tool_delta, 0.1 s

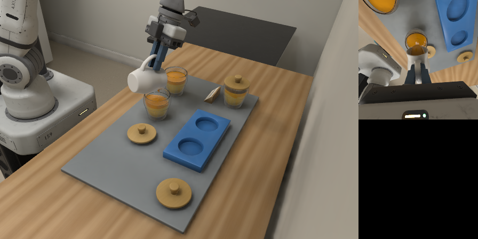R -47 392 736, -28 93 -24, 64 0 -77, 12. Camera 1394, 4 62 78, 100 -6 0

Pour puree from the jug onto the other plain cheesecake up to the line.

R501500499500500500488
